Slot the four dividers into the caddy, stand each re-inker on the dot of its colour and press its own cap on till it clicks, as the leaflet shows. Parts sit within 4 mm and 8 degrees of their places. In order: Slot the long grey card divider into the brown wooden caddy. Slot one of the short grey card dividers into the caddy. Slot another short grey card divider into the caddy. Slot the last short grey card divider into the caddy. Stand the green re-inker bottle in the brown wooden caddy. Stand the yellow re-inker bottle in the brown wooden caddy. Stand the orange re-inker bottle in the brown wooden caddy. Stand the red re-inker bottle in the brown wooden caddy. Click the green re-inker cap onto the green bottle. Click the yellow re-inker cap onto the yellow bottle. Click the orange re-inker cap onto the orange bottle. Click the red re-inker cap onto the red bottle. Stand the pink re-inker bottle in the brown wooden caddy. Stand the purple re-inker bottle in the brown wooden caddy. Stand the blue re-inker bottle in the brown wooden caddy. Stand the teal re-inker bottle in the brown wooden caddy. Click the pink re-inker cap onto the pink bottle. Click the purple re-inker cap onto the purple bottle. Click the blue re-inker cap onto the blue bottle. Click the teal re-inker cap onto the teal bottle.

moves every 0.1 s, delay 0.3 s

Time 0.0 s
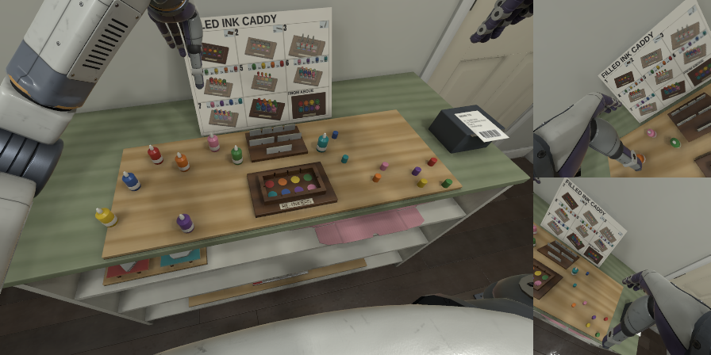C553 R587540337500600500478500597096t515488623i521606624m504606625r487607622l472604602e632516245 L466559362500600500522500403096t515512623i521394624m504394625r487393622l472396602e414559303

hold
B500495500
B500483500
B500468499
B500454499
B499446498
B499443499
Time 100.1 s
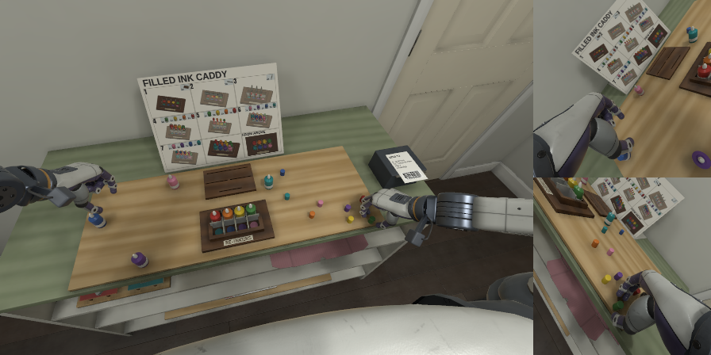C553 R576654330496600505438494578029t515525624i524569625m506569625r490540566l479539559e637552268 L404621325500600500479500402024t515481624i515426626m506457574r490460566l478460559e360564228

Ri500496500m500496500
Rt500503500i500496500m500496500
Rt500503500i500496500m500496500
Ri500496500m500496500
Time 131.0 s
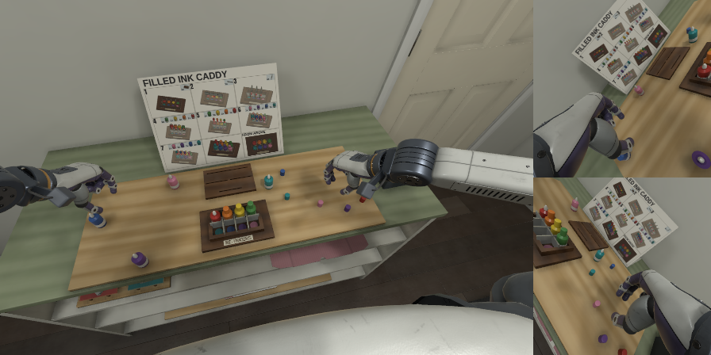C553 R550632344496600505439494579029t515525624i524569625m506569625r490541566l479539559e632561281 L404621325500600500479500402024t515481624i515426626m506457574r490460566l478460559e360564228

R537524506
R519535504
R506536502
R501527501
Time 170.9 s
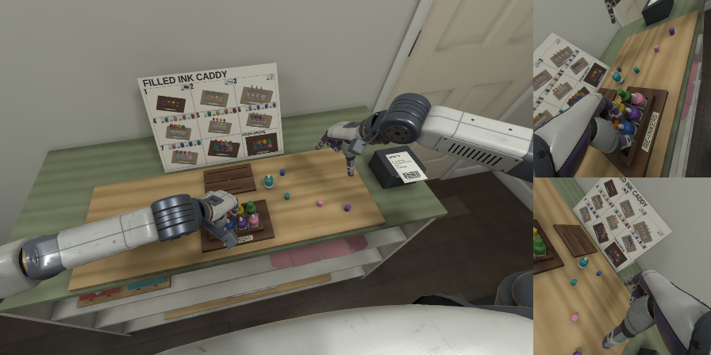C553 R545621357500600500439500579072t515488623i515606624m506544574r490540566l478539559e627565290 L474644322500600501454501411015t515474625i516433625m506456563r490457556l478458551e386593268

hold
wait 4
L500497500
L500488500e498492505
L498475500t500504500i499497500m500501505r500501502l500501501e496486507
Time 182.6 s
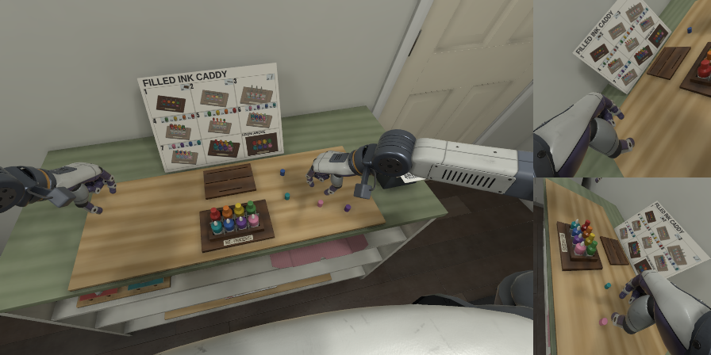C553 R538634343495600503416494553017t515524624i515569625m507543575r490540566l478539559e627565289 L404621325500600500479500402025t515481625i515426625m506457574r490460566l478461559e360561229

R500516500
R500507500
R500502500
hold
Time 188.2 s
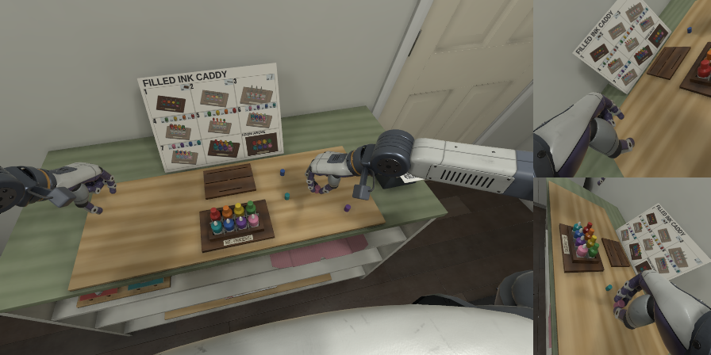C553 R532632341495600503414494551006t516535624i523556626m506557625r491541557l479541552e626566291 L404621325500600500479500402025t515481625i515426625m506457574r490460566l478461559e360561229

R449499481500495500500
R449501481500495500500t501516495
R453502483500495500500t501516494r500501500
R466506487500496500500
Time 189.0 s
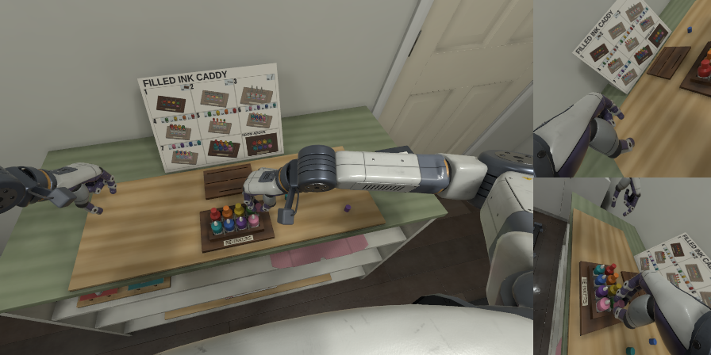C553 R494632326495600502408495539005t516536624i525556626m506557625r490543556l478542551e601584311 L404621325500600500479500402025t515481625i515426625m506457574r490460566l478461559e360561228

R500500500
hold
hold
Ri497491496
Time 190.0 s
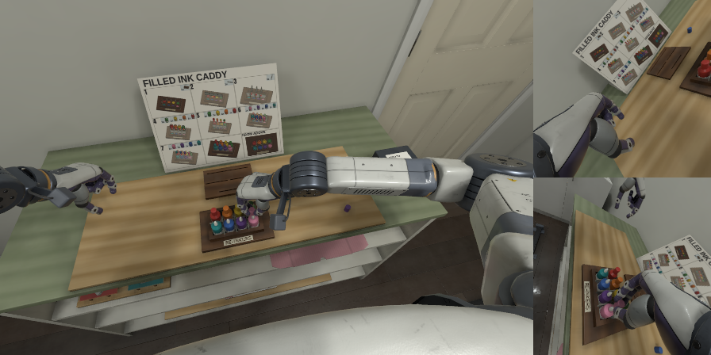C553 R491635325494600502408494538006t516536624i524556625m506557625r490543556l478542551e599586312 L404621325500600500479500402025t515481625i515426625m506457574r490460566l478461559e360561228

R500508500
R500505500
R500505500
R500507500
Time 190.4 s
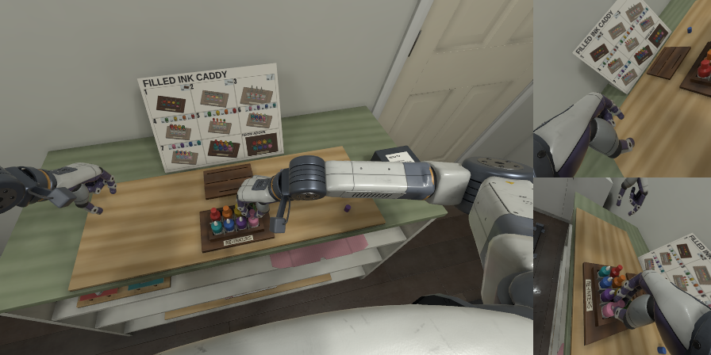C553 R491638325494600502408494538006t516536624i524556625m506557625r490543556l478542551e599587311 L404621325500600500479500402025t515481625i515426625m506457574r490460566l478461559e360561228

R500508500
R500510500
hold
hold
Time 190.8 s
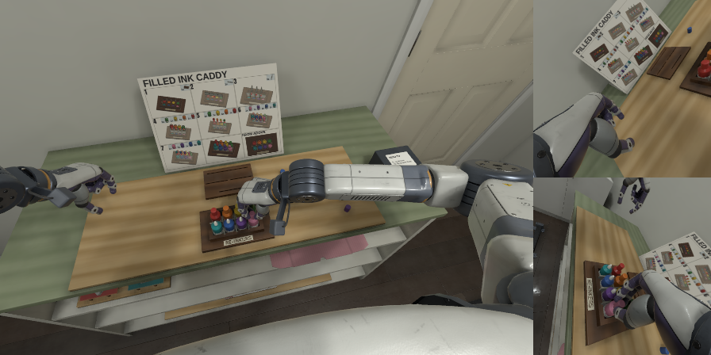C553 R491640325494600502408493538006t515536624i524556625m506557625r490543556l478542551e599588310 L404621325500600500479500402025t515481625i515426625m506457574r490460566l478461559e360561229

R501503500e500497503
R501498500e500495504
R501493500
R500490500
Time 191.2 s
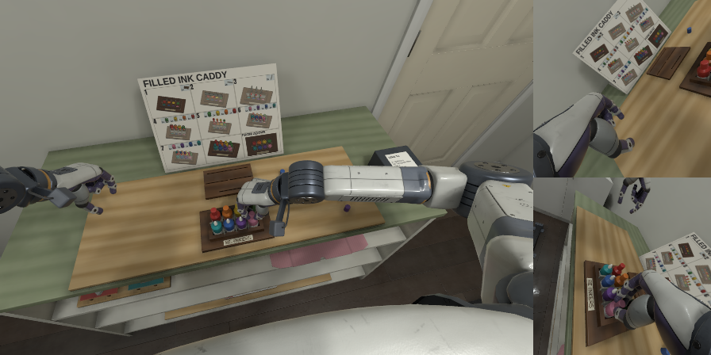C553 R490641326493600503408493538005t515535624i524555625m506556624r490543556l478542551e598589310 L404621325500600500479500402025t515481625i515426625m506457574r490460566l478461559e360561229

R500491500
hold
Rt500516495
hold
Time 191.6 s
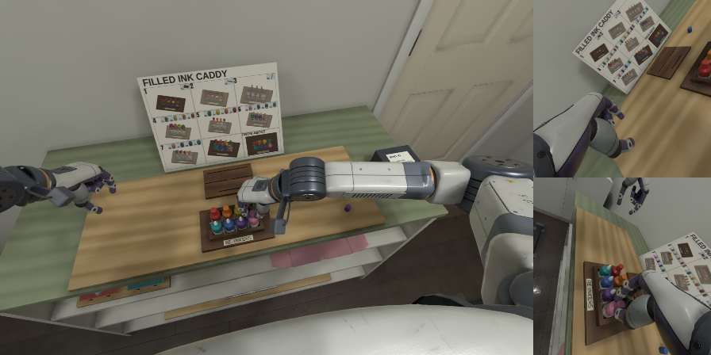C553 R491638325494600502408494538006t515535624i524555625m506557625r490543556l478542551e599586311 L404620325500600500479500402025t515481625i515426625m506457574r490460566l478461559e360561228

hold
hold
R500503500
R500506500
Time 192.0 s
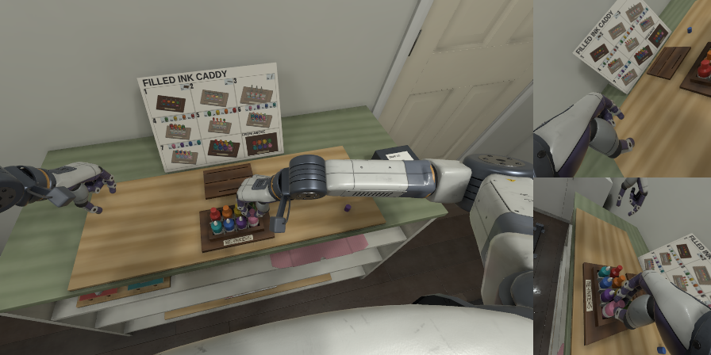C553 R491637325494600502408494538006t515535624i524555625m506557625r490543556l478542551e599586311 L404620325500600500479500402025t515481625i515426625m506457574r490460566l478461559e360561228

R500508500
R500507500t501512496i499494498m500494498
R500505500t500504499i500498499m500498499
Rt500499500i500501500m500501500
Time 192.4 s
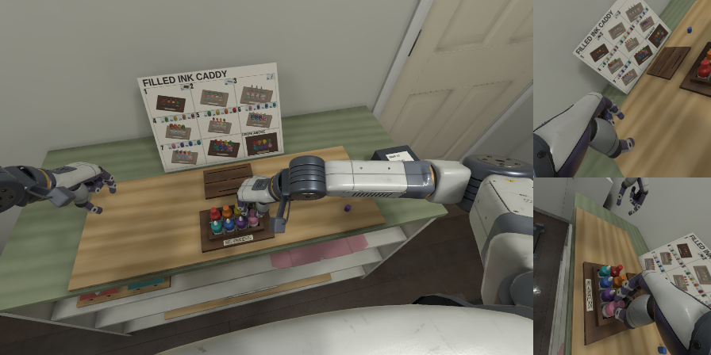C553 R491638325494600502408494538006t515535624i524555625m506557625r490543556l478542551e599587311 L404620325500600500479500402025t515481625i515426625m506457574r490460566l478461559e360561228

Rt500497500i500503500m500503500
Rt500496500i500504500m500504500
R500501500
Rt500499500m500502500
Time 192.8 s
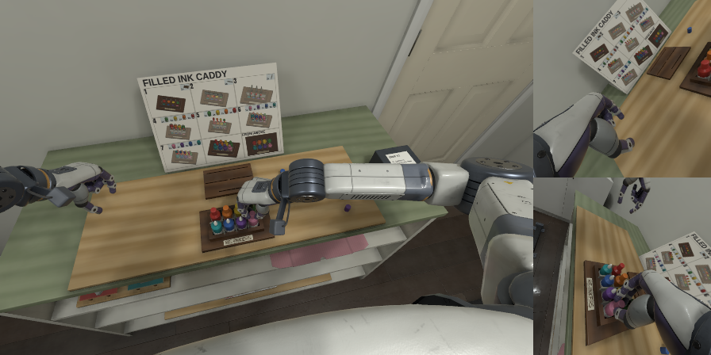C553 R491640325494600502408494538008t515534624i524556625m506557625r490543556l478542551e599587311 L404620325500600500479500402025t515481625i515426625m506457574r490460566l478461559e360561229

Ri500503500m500502500r500500503l500499501
Rr500500504l501498505
Rr500498506l500499504
Rr500499503l500499503
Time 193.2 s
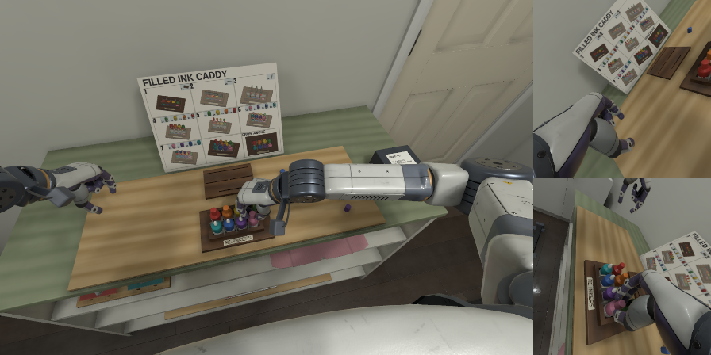C553 R491640325494600502408494538015t515531624i524560625m506561625r490543556l478542551e599587311 L404620325500600500479500402025t515481625i515426625m506457574r490460566l478461559e360561228

Rr500497504l501498503
R500498500r500498504
R501489500l501499502
R504478501t500493500i500507500m500507500r500500502l500500501
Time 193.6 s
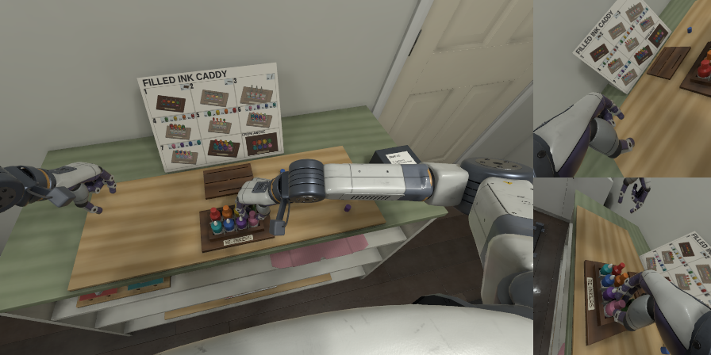C553 R491640325494600502408494538017t515531624i524563625m506563625r490542562l478540555e599587311 L404620325500600500479500402025t515481625i515426625m506457574r490460566l478461559e360561228

R519474504
R537478508l500501501
R551488510
R557496511l500501501
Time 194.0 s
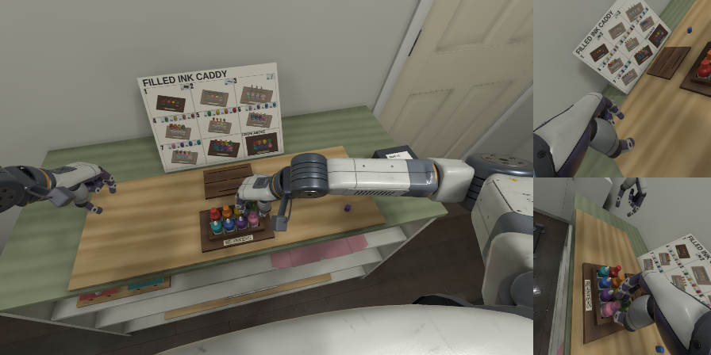C553 R492634325494600502408494538023t515528624i524566625m506566625r490540566l479538558e600586311 L404620325500600500479500402025t515481625i515426625m506457574r490460566l478461559e360561228

R558501512
R558502512500500499500
R558502512
R559502512
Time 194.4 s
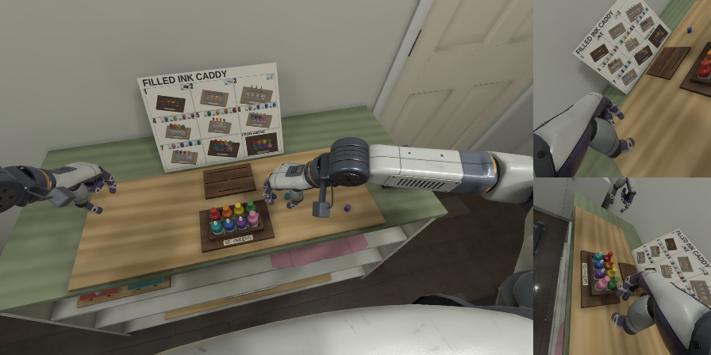C553 R512630330494600502408494538030t514524624i524569625m506570625r490540566l479539559e615575303 L404620325500600500479500402025t515481625i515426625m506457574r490460566l478461559e360561228

R558502512
R559503512
R558505512500500500500
R554510511
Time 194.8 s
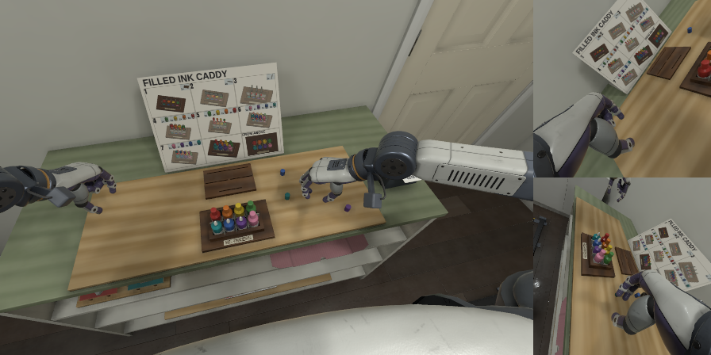C553 R535631335495600502408494538030t514524624i524569625m506570625r490540566l479539559e628564288 L404620325500600500479500402025t515481625i515426625m506457574r490460566l478461559e360561228

R539523508
R522535505
R507537502
R502530501
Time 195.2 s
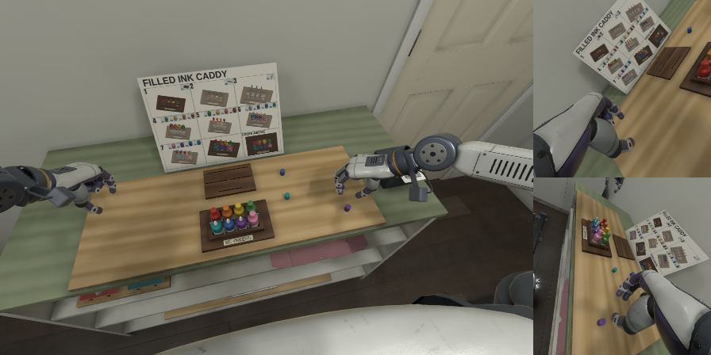C553 R558634339494600503408494539030t514524624i524569625m506570625r490540566l479539559e634556276 L404620325500600500479500402025t515481625i515426625m506457574r490460566l478461559e360561229

R500517500
R500507499 L500500499
hold
hold
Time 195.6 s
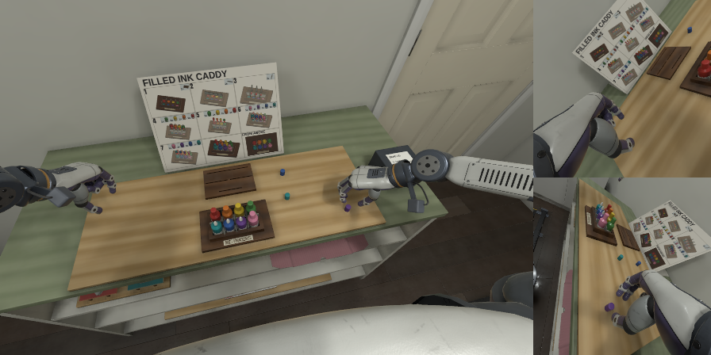C553 R561647340494600502408494538030t514524624i524569625m506570625r490540566l479539559e633559278 L404621325500600500479500402025t515481625i515426625m506457574r490460566l478461559e360561228

hold
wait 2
R500500500
hold
hold
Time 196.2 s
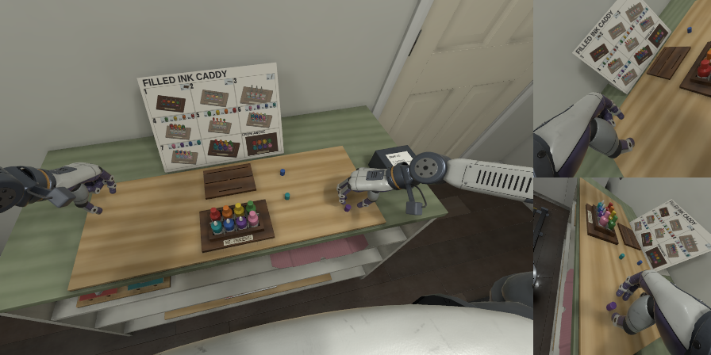C553 R561647340495600502408494538030t514524624i524569625m506570625r490540566l479539559e633560279 L404621325500600500479500402025t515481625i515426625m506457574r490460566l478461559e360561228

R498506499
R496513498
R496517498e496505508
R498516499
R500510501
hold
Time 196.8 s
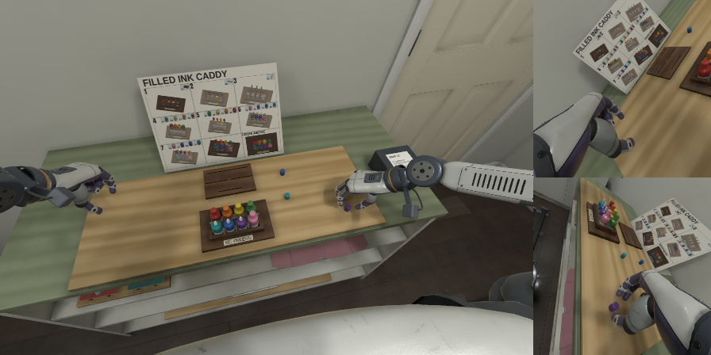C553 R560651340495600502408494538030t514524624i524569625m506570625r490540566l479539559e633561279 L404621325500600500479500402025t515481625i515426625m506457574r490460566l478461559e360561228

hold
Rt501504500i500496500m500496500
hold
Rt500504500i500496500m500496500
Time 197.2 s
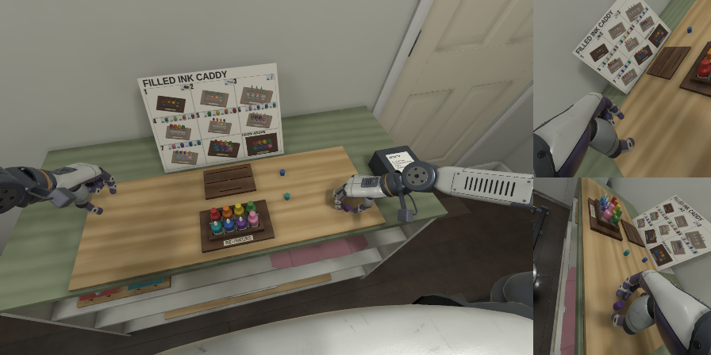C553 R560655340495600502408494538030t514524624i524569625m506570625r490540566l479539559e632563281 L404621325500600500479500402025t515481625i515426625m506457574r490460566l478461559e360561228

Rt500503500i500496500m500496500
Rt500503500i500496500m500496500
Rt500503500i500496500m500496500
Rt500503500i500495500m500496500
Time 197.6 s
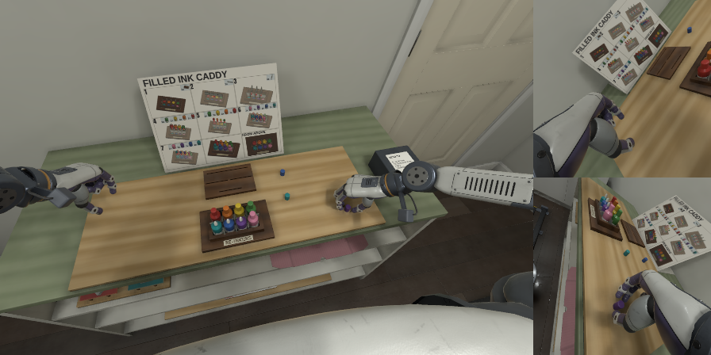C553 R560655340495600502408494538022t515528624i524565625m506565625r490540566l479539559e632563281 L404621325500600500479500402025t515481625i515426625m506457574r490460566l478461559e360561228

Rt500503500i500495500m500496500
Rt500503500i499495500m500496500
Rt500498500i499495500m500496500
R500498500i500495500m500496500
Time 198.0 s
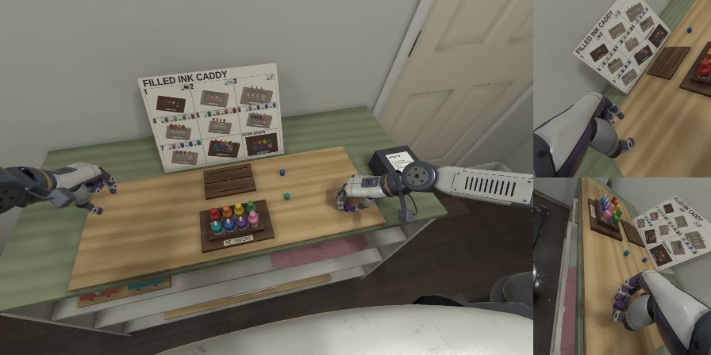C553 R560655340495600502408494538013t515532624i524560625m506560625r490540566l479539559e632563281 L404621325500600500479500402025t515481625i515426625m506457574r490460566l478461559e360561228

R500489500t500503499i500499499m500500499
R500478500t501513497i499498498m500497498r500501498l500500499
R500464500t502519495i498496498m500495497r500500497l501500497
R497456499t502516495i499494498
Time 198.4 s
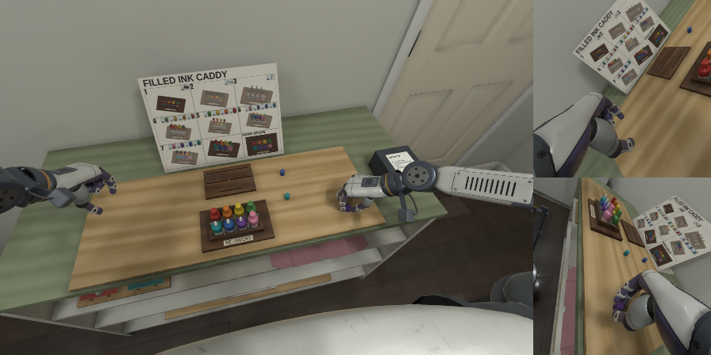C553 R560654340495600502408494538010t515530624i524555626m506556625r490540566l479539559e632563281 L404621325500600500479500402025t515481625i515426625m506457574r490460566l478461559e360561228

R486456497i499492498m500493497r500500497
R473463495t501513496i498491497m499492497r500500497l500500498
R459478492l500500498
R449492490r500500497l500500498
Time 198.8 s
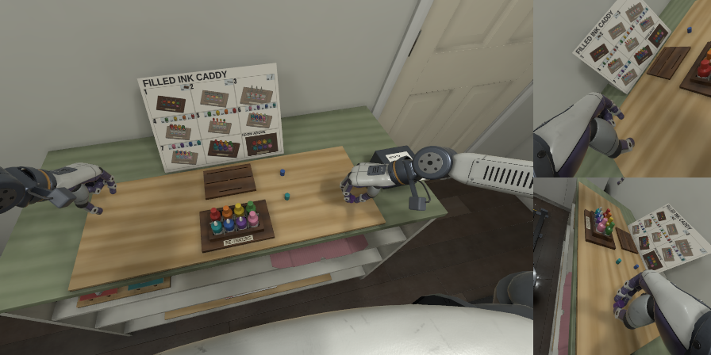C553 R559639339495600503408494538006t515535624i524557625m506557625r490540563l479539557e634558277 L404621325500600500479500402025t515481625i515426625m506457574r490460566l478461559e360561228

R444499489l500501498
R444500489
R445500489t501514495r500501498l500501498e478522534
R444500488e473524536
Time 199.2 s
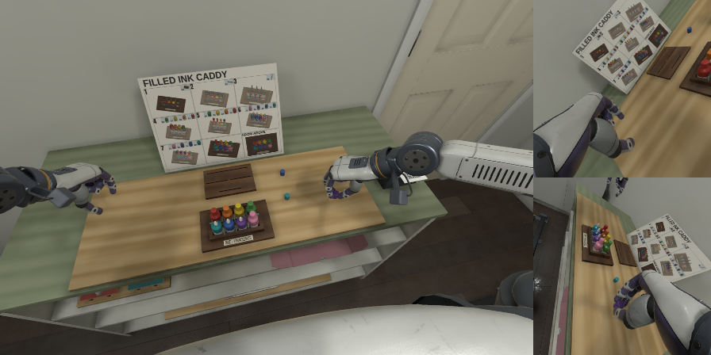C553 R542632336495600503408494538006t515535624i523556625m505556625r490540560l479539554e632559281 L404621325500600500479500402025t515481625i515426625m506457574r490460566l478461559e360561228

R444500489e469525536
R444500489r499501499l500501499e465527535
R445500489e461527533
R444500488e456527532
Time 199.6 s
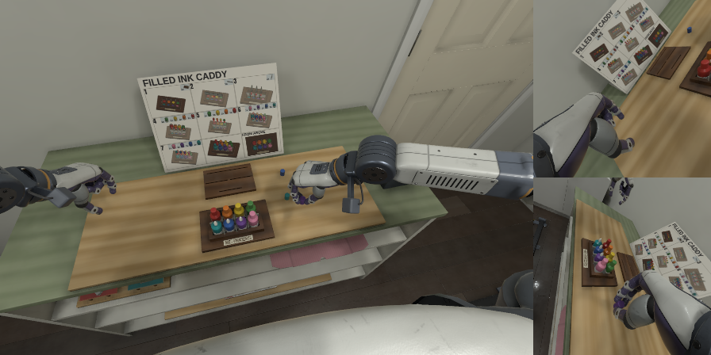C553 R520631331495600502408494538006t515535624i523556625m505556625r491541558l479541552e623568294 L404621325500600500479500402025t515481625i515426625m506457574r490460566l478461559e360561228

R445500489t501514495r500501499e453526529
R448501490e453524525
R461505492e463519516
R474509494e475514508
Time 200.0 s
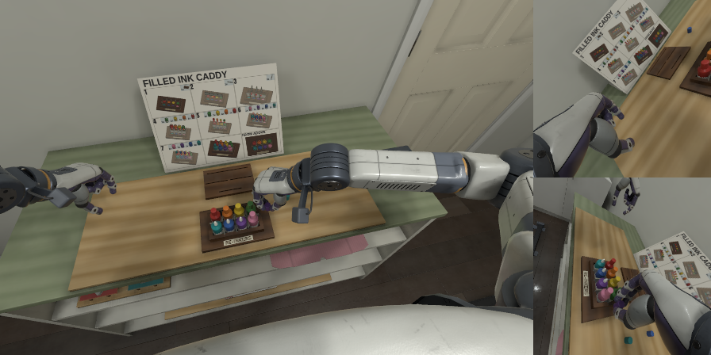C553 R498632327495600502408494538006t515535624i523556625m505556625r490542557l478542552e608579308 L404621325500600500479500402025t515481625i515426625m506457574r490460566l478461559e360561228

R488508497t501515495r500501499
hold
R500501500
Rm500493496
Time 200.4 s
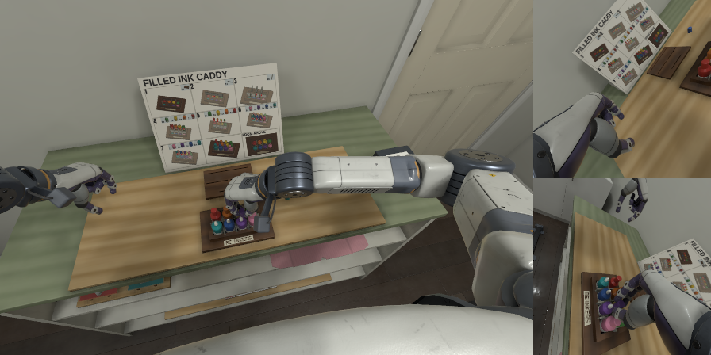C553 R484634324495600502408494539006t515535624i523556625m505556625r490542556l478542551e593587315 L404621325500600500479500402025t515481625i515426625m506457574r490460566l478461559e360561228

hold
hold
hold
hold
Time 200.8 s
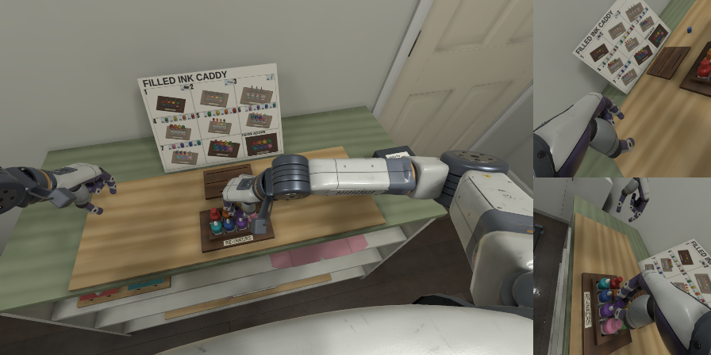C553 R483635324495600502408494538006t515535624i523556625m505556625r490543556l478542551e591588315 L404621325500600500479500402025t515481625i515426625m506457574r490460566l478461559e360561228

hold
R500504498
R500508497
R500511498
R500510500
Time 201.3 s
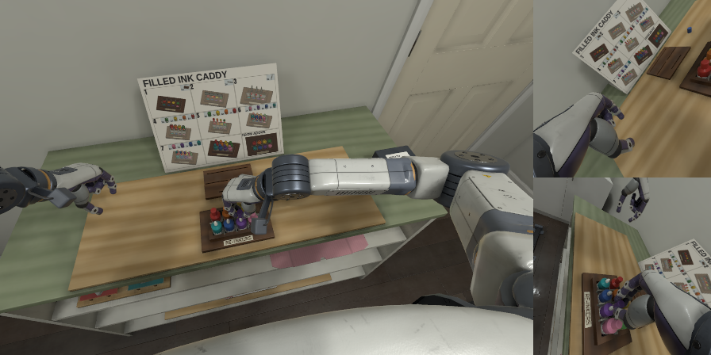C553 R483635324495600502408494538006t515535624i523556625m505556624r490543556l478542551e591588315 L404621325500600500479500402025t515481625i515426625m506457574r490460566l478461559e360561228

R500507500
R500505500
R500505500
R500507500
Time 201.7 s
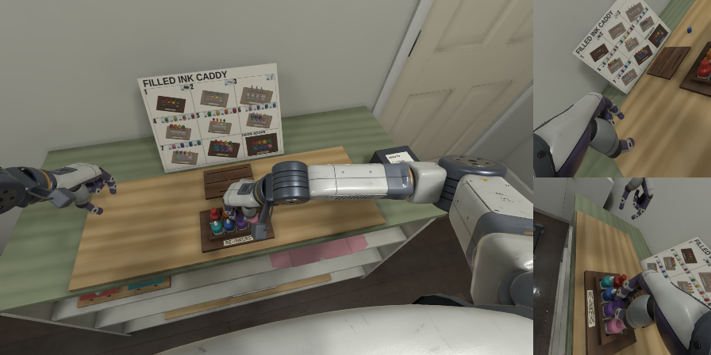C553 R483639323495600502408494538006t515535624i523556625m505556624r490543556l478542551e591590314 L404621325500600500479500402025t515481625i515426625m506457574r490460566l478461559e360561228

R500509500t500515495i499491496
R500511500
hold
hold
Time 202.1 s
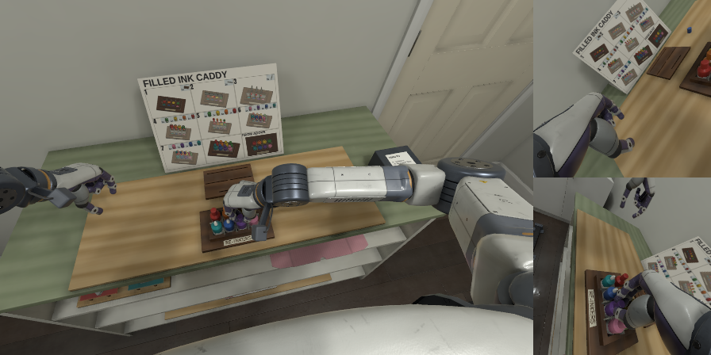C553 R483640323494600503408494538006t515535624i523556625m505556624r490543556l478542551e591591314 L404621325500600500479500402025t515481625i515426625m506457574r490460566l478461559e360561229

R501503500
R501498500
R501493500
R500490500t502516494
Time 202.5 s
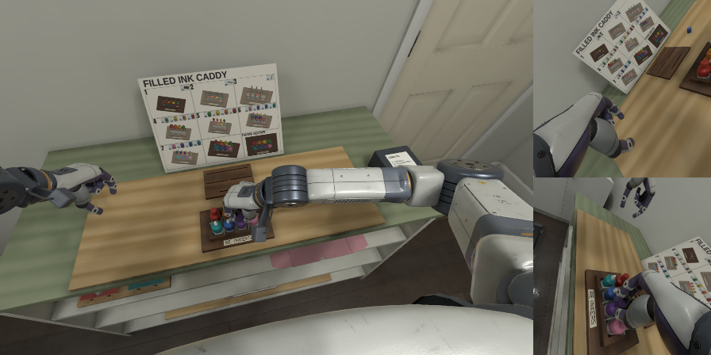C553 R482641323494600503408493538005t514535624i524554624m505556624r490543556l478542551e591591314 L404621325500600500479500402025t515481625i515426625m506457574r490460566l478461559e360561229

R500491500
R500496500t502511497i498496499m501496499l500500499
hold
Rt502510497i498495498
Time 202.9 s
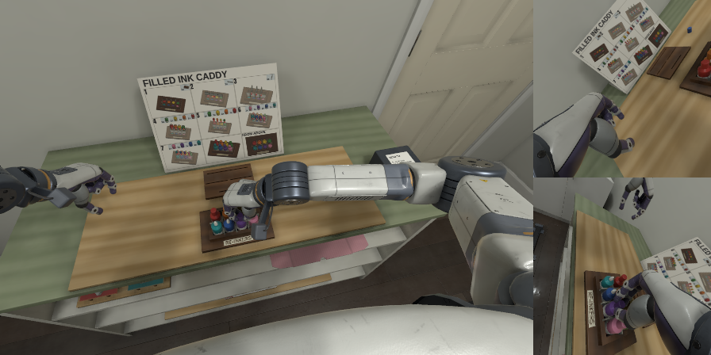C553 R483638323495600503408494538005t514535624i524554624m505556624r490543556l478542551e591590314 L404621325500600500479500402025t515481625i515426625m506457574r490460566l478461559e360561228

Rm500495498
hold
hold
R500503500
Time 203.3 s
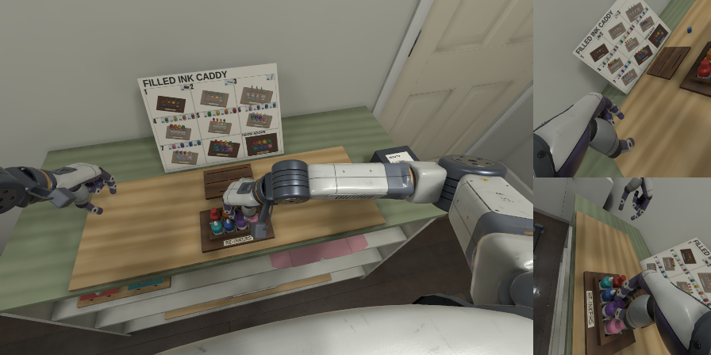C553 R483637323495600502408494538006t514535624i524556625m507557625r490543555l478542550e591590314 L404621325500600500479500402025t515481625i515426625m506457574r490460566l478461559e360561228

R500506500
R500508500
R500507500t501508497i499495498m500496498
R500504500t500503499i500498499m500499499
Rt500499500i500501500m500501500
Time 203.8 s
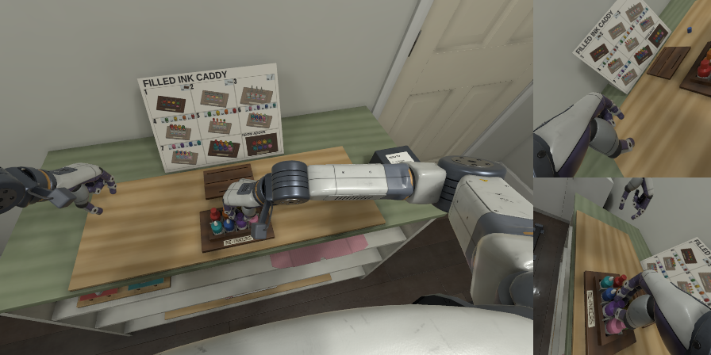C553 R483638323495600502408494538006t515535624i524556625m507557625r490543555l478542550e591590314 L404621325500600500479500402025t515481625i515426625m506457574r490460566l478461559e360561228

Rt500497500i500504500m500504500
Rt500497500i500504500m500504500
R500501500
Rt501500500i500503500m500503500r500499501l500500501
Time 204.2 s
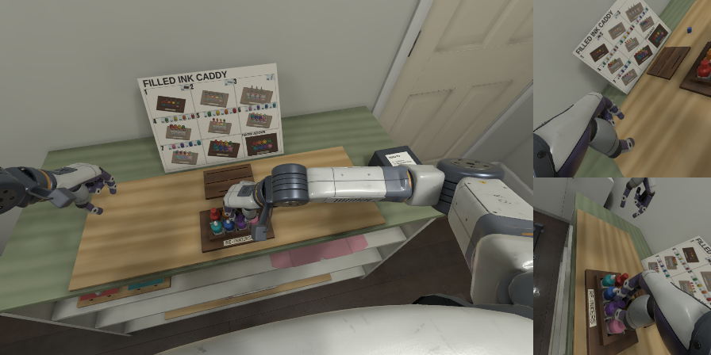C553 R483640323495600502408494538008t514533624i524556625m507557625r490543555l478542550e591591314 L404621325500600500479500402025t515481625i515426625m506457574r490460566l478461559e360561228

Rt501500500i500503500r500498504l501498503
Rm500502501r500497505l500499504
Ri500502501r500499506l501498506
R500498500
